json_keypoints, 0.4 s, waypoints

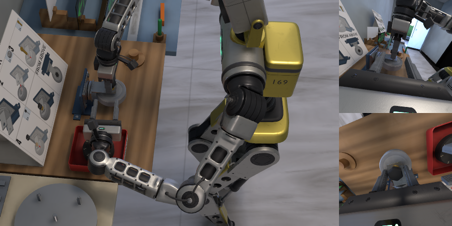R 455 -1 111, 0 0 -100, 12 99 0, 44. L 459 106 140, -1 -100 0, -100 1 0, 54. Base. Camera 273 1144 1576, -1 -58 -82, -100 -3 3
{"right": {"points": [455.3, -1.2, 230.9, 451.1, -32.6, 110.7, 458.7, 31.3, 111.0]}, "left": {"points": [460.4, 226.0, 139.9, 421.7, 106.6, 140.5, 495.7, 105.5, 140.2]}, "base": [0.0, 0.0, 0.000]}

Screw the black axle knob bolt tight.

{"right": {"points": [455.0, -0.4, 231.3, 475.9, -24.5, 111.2, 433.2, 23.9, 111.4]}, "left": {"points": [460.5, 226.1, 139.8, 421.8, 106.6, 140.3, 495.7, 105.5, 140.0]}}
